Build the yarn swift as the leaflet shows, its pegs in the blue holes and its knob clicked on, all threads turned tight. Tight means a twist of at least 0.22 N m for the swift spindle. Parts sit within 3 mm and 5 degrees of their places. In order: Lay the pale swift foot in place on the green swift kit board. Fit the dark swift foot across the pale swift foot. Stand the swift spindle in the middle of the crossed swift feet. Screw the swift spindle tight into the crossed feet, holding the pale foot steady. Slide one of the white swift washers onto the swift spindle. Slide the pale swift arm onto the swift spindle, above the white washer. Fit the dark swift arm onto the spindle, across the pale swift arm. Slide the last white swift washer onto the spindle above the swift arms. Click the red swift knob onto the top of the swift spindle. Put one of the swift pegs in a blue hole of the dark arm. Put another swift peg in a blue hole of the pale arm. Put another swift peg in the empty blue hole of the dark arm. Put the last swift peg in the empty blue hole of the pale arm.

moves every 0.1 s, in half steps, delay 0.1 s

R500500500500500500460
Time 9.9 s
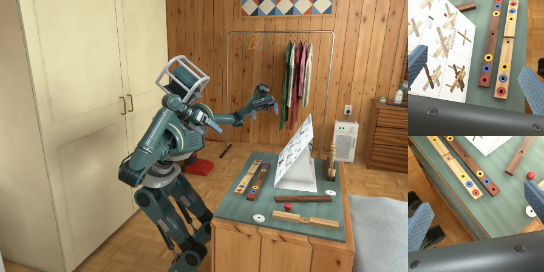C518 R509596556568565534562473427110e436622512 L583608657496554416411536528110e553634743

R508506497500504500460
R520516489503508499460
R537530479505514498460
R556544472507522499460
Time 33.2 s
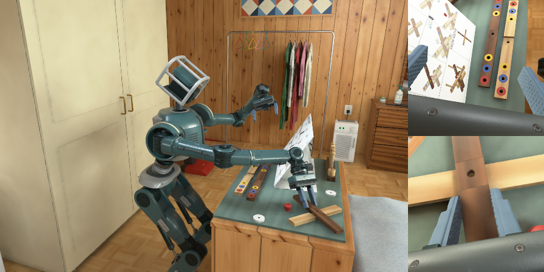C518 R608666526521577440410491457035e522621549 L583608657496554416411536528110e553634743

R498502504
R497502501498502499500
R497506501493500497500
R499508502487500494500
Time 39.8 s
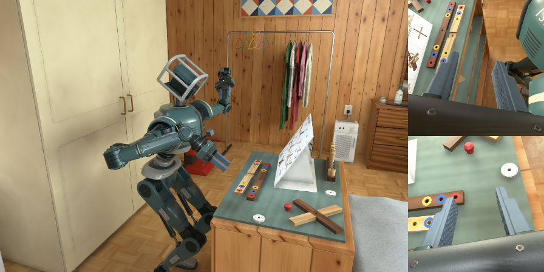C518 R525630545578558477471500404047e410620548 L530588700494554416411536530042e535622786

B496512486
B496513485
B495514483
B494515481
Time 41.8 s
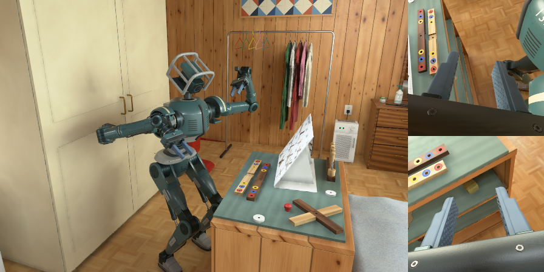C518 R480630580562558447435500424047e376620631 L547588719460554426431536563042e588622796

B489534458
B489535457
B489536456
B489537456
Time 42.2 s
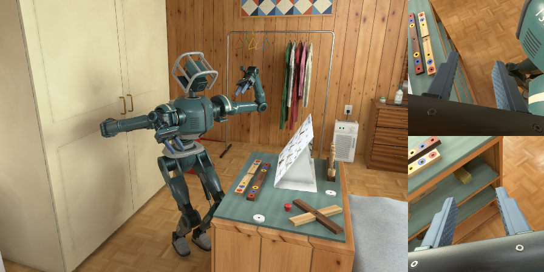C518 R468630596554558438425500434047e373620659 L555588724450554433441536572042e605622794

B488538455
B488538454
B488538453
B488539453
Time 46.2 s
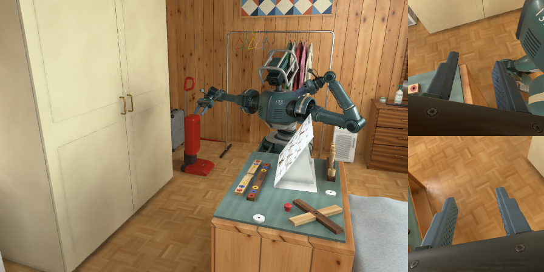C518 R492630769449558436422500562047e537620874 L634588706425554537561536571042e712622670

B492523472
B493522473
B493521474
B493520476
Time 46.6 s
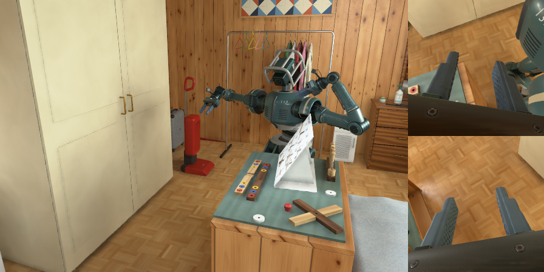C518 R500630775444558440427500568047e554620877 L636588702428554543566536566042e712622659

B494518478
B495517480
B495515481
B495514483
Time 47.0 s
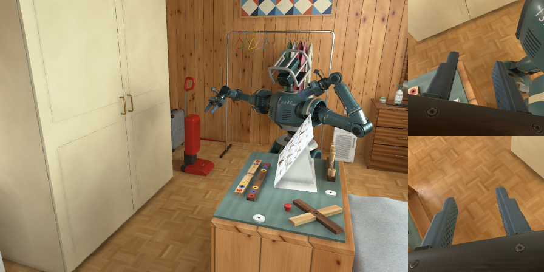C518 R507630781441558444431500573047e568620878 L638588699431554547570536562042e711622651

B495513484
B496512486
B497510488
B497508490
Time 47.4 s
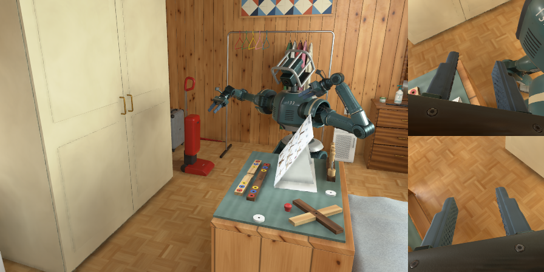C518 R513630784438558447435500576047e577620879 L640588696433554551573536558042e710622645

B497507491
B498506493
B499504495
B499502496
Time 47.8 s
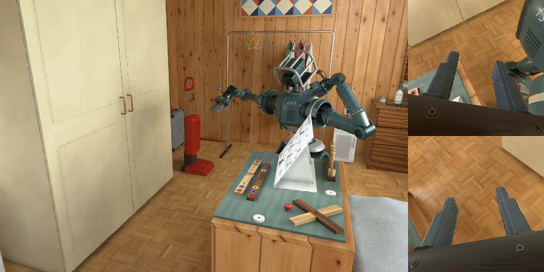C518 R516630786437558448437500577047e582620879 L641588695434554552574536557042e710622643

hold
hold
hold
hold
hold
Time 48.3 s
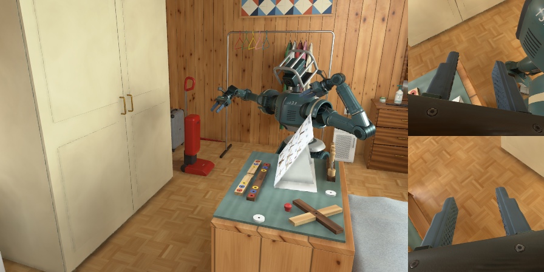C518 R516630787436558449437500578047e583620879 L640588695434554553575536556042e709622642

L507494488
L514488471501498498500
L522482449500498496500
L528482429496496494500
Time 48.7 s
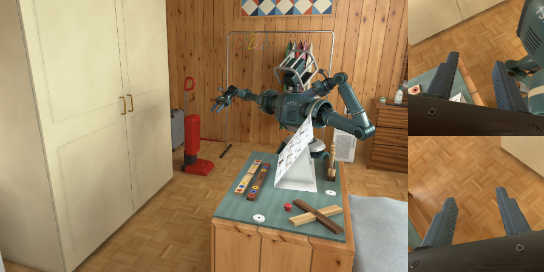C518 R516630787436558449437500578047e583620879 L644585686435555552575534557042e709622642

L533490414494496489500
L534500401493496482500
L527516396489494476500e556456526
L525530397484494471500e580432547
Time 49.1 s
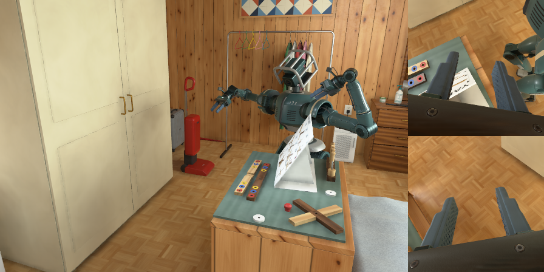C518 R516630787436558449437500578047e583620879 L651586668441565547577528558042e716618645

L523542401483494469500e572424551
L522550403483492469500e547430542
L521560405485492470500e530446532
L523568412487492475500e525450533
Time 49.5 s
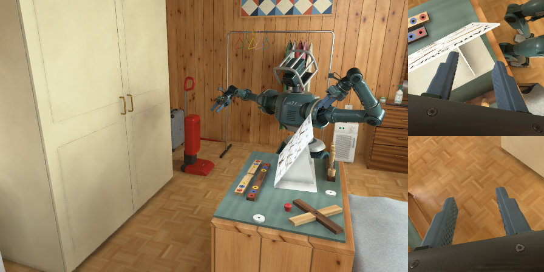C518 R516630787436558449437500578047e583620879 L656598645457583536579515559042e727604654

L523576421487492479500e526456535
L526582430488490482500e525458537
L526588439491490485500e523460538
L527592446492490488500e519480528
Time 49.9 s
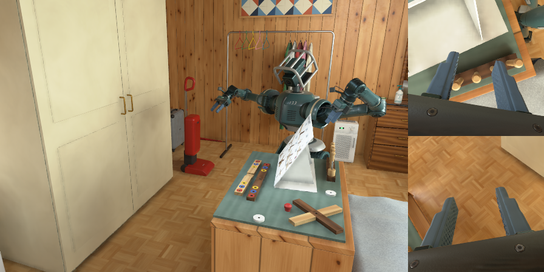C518 R516630787436558449437500578047e583620879 L661614632465589528577510563042e732594662

L527592448491490490500e513500514
L520590448493490491500e506506502
L507582444492494488500
L491568440491498485500
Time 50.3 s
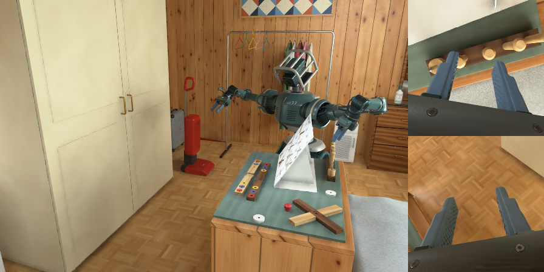C518 R516630787436558449437500578047e583619879 L666635618472594521574507567042e732596662

L479546447493500486500
L471526455493502486500e457556449
L468518458493504486500e440598437
L470524459496502489500e428628439
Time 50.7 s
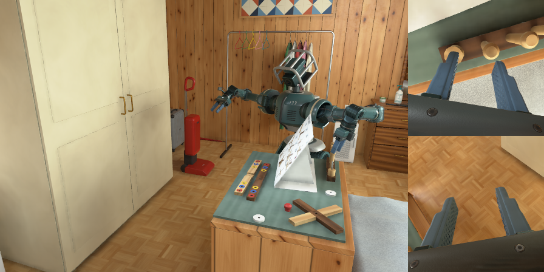C518 R516630787436558449437500578047e583620879 L660641609482597517576503565042e722609650

L474532465498500490500e433600458
L481530479497502492500e461538479
L491528492
L498520499
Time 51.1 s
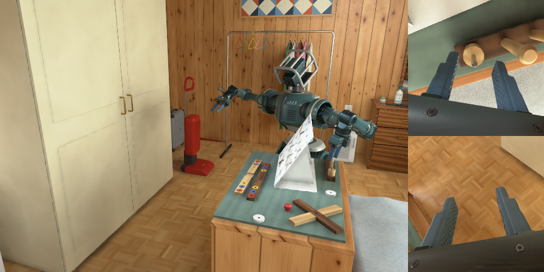C518 R516630787436558449437500578047e583620879 L656648604487598516576500565042e713622644

L500510500
hold
hold
L500514500
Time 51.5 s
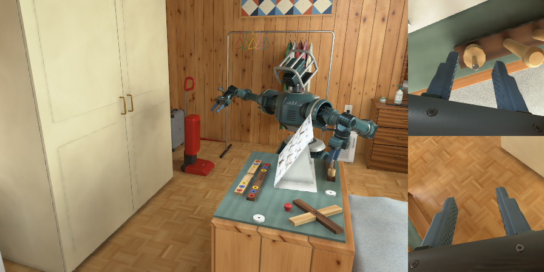C518 R516630787436558449437500578047e583620879 L656649604487598516576500565042e714621645

L500532500
L502546501
L503552499
L503544499
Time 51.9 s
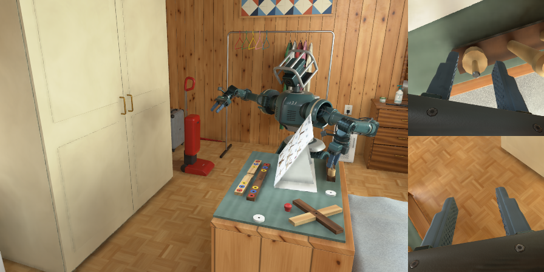C518 R516630787436558449437500578047e583620879 L657660604487598516576500565042e717618646

L500534500
L500526500
L500520500
L500512500
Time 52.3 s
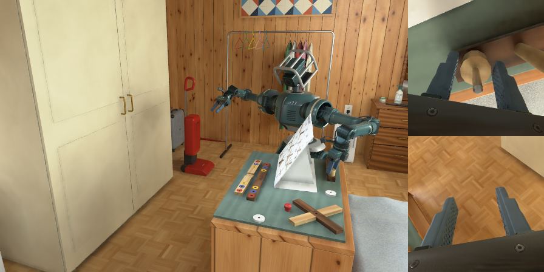C518 R516630787436558449437500578047e583620879 L657665604487598516576500565042e718617647

hold
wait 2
L500500500500500500460
L500500500500500500460
L500500500500500500460
